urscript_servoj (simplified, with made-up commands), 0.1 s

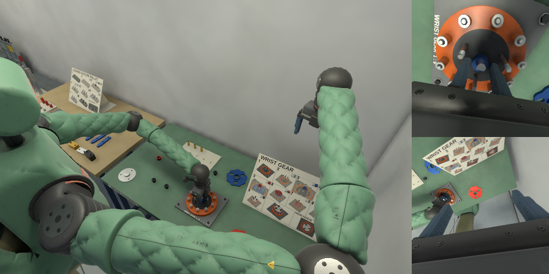R joints 112 63 -97 94 -79 101 -148, 782 -486 608, 0 0 -100, 0 -100 0, 110. L joints 59 19 -94 103 -122 83 13, 589 -111 59, 0 1 -100, 96 29 0, 36. Torso joints 922. Base. Camera 122 -678 1159, 50 55 -67, 73 -69 -3
right: servoj([1.9514, 1.0957, -1.6997, 1.6446, -1.3875, 1.7622, -2.5864])
right: rq_move(0)
left: servoj([1.0301, 0.3313, -1.6402, 1.7916, -2.1358, 1.4571, 0.2324])
left: rq_move(172)
set_torso([0.922])
set_base([0.000, 0.000, 0.0000])

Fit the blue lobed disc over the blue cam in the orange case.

right: servoj([1.9517, 1.0965, -1.6996, 1.6457, -1.3875, 1.7622, -2.5860])
left: servoj([1.0748, 0.3359, -1.6309, 1.8258, -2.0957, 1.4824, 0.1639])
set_base([0.000, 0.000, 0.0001])
